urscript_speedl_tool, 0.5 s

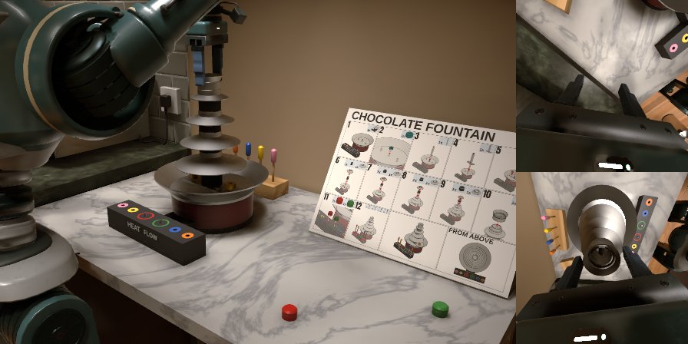R -108 151 1085, 0 100 0, -37 0 -93, 72. L -377 276 1257, 8 100 -2, -17 -1 -99, 64. Base. Camera 487, 0 32 95, 100 -1 0

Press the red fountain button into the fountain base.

speedl(in_tool([0.106, 0.085, -0.076, -0.01, 0.02, -0.02]), a=5) # right
rq_move(88) # right
speedl(in_tool([0.000, 0.000, 0.000, 0.00, 0.00, 0.00]), a=5) # left
rq_move(107) # left
set_base([0.000, 0.000, 0.000])
